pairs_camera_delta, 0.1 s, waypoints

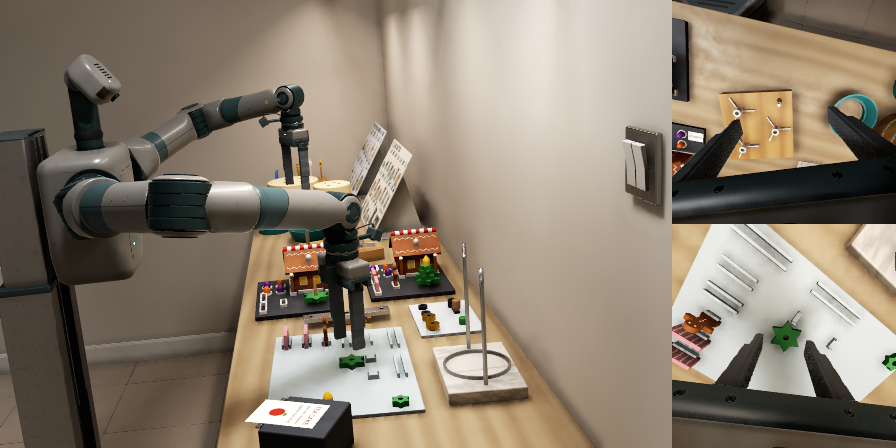R 26 225 1552, 8 97 23, 49 17 -86, 62. L -116 -122 2358, 8 97 23, -40 -18 90, 128. Base. Camera 643, -8 -97 -23

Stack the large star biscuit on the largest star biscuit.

R: position x=+0 y=+2 z=+0 rotation rx=-0.1 ry=+0.1 rz=-0.2 | L: position x=+0 y=+0 z=+1 rotation rx=+0.4 ry=+0.4 rz=+0.1 | base forward=+0 left=+0 turn_left=+0.0
